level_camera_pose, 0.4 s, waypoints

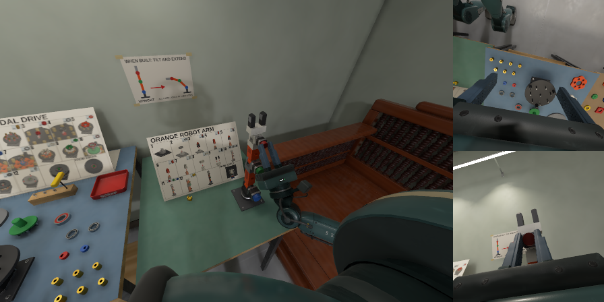R 122 281 379, -29 -65 70, 93 0 37, 21. L -456 243 -5, 0 100 0, -93 0 -37, 110. Base. Head -22 38. Camera 622, 0 62 79, 100 0 0
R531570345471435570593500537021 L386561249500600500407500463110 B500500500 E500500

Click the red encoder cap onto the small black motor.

R531571345471437572593500537000 B500500501
